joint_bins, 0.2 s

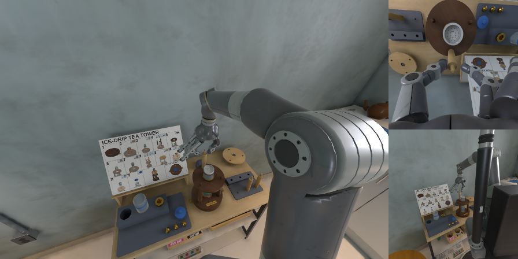R joints -1 13 20 97 -26 84 -118, 535 173 310, -2 5 -100, -42 91 6, 34, tips 0 -30 175, 30 124 158, 0 28 178, -30 122 159. Torso joints 645. Base. Camera 28 167 811, 81 9 -58, 12 -99 0

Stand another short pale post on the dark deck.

129 123 126 116 121 149 124 57 128 128 128 128 128 128 128 128 128 128 128 128 128 128 128 128
